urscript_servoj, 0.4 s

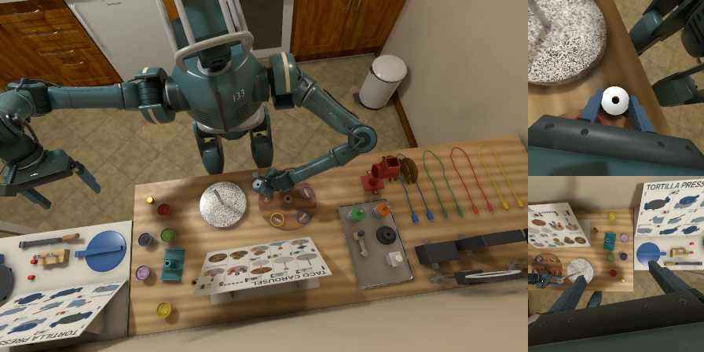R joints 155 64 -115 93 -67 104 17, 409 -369 1306, 33 6 -94, 21 -98 1, 110. L joints 84 45 -124 119 -79 38 -64, 270 88 829, -30 -48 -83, -85 52 0, 44. Torso joints 422. Base. Camera 660 87 1920, -36 3 -93, 12 99 -2
servoj([2.7089, 1.1157, -2.0066, 1.6275, -1.1626, 1.8168, 0.2962]) # right
rq_move(0) # right
servoj([1.4596, 0.7856, -2.1649, 2.0720, -1.3835, 0.6565, -1.1155]) # left
rq_move(153) # left
set_torso([0.422])
set_base([0.000, 0.000, 0.0000])

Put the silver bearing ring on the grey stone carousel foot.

servoj([2.7092, 1.1148, -2.0064, 1.6261, -1.1622, 1.8175, 0.2958]) # right
servoj([1.6151, 0.7953, -2.0914, 2.1772, -1.3041, 0.6830, -0.9007]) # left
rq_move(161) # left
